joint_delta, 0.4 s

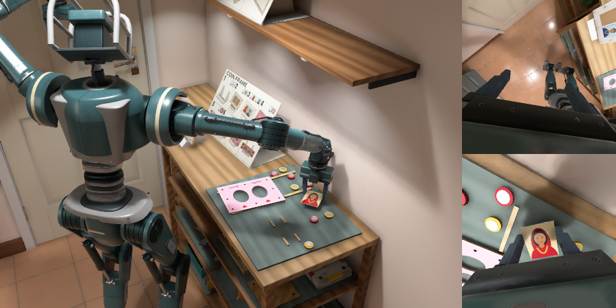R joints 88 92 -121 72 102 -58 -15, 282 -658 841, -1 0 -100, -15 -99 0, 63. L joints -1 135 28 96 -41 104 -156, 338 335 1323, 0 0 -100, 0 -100 0, 110. Torso joints 441. Base. Camera -1037 -768 1879, 79 26 -55, 30 -95 -1

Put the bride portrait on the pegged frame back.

R524582569605417423550498 B500500500
